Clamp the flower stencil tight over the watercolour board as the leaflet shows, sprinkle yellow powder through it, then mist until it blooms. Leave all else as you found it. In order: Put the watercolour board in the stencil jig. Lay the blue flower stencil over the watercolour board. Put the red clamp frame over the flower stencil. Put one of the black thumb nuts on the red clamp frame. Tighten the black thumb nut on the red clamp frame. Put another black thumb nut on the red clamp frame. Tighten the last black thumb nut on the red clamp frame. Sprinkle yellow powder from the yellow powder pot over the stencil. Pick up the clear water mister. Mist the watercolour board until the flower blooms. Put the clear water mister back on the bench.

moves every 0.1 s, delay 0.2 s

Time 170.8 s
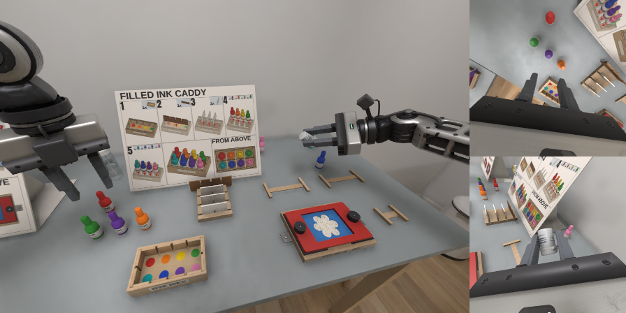C536 R552564364417536542519447583032e621538273 L435561305500600500580500560040e381520259 E494535

R501507528529501472500
R501508528527501471500
R500510527524501469500
R500512526522500468500
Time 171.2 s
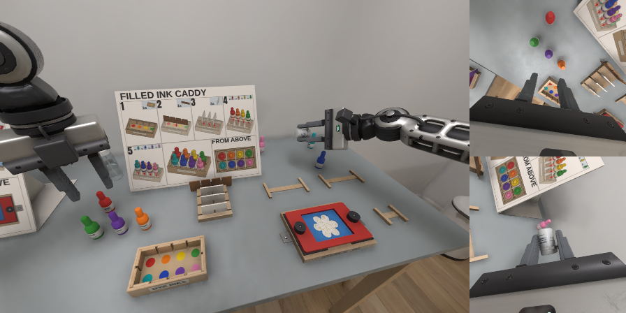C536 R552567376434542562492413549032e618536277 L435561305500600500580500560040e381520259 E494535

R500510522517499472500
R501509517511500477500
R502509515509500479500
R501511518510499476500
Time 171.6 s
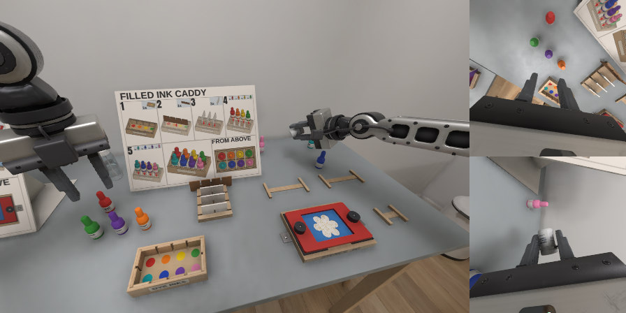C536 R552572386452546575453415523032e611527285 L435561305500600500580500560040e381520259 E494535

R500516523511498469500
R499520526510497463500
R497523527508496460500e466503528
R496526526505496461500e459502530
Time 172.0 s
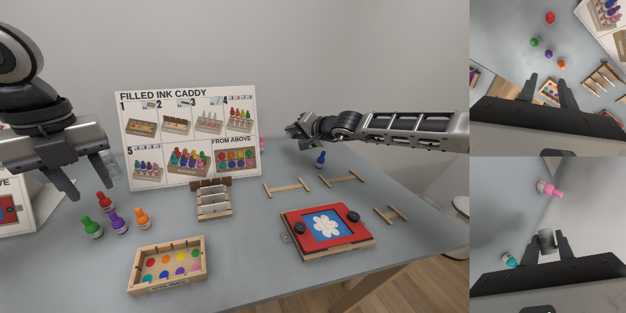C536 R552578394470550581422438510032e603529293 L435561305500600500580500560040e381520259 E494535

R494529524502496464500e456502526
R494529518500496471500e461508521
R496525510500498482500e476514512
R499520503500499491500e490515505
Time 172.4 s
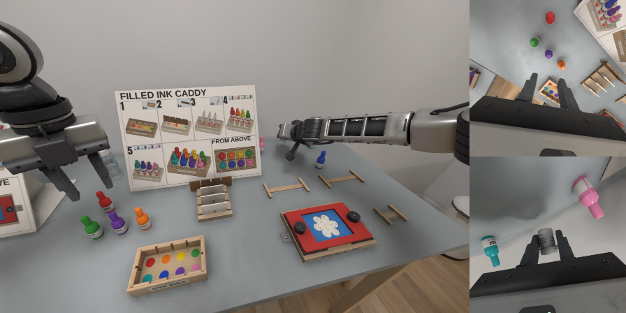C536 R549589405494555583401488501032e586531304 L435561305500600500580500560040e381520259 E494535

R500516500e497513502
R500511500e499509501
R500505500
hold
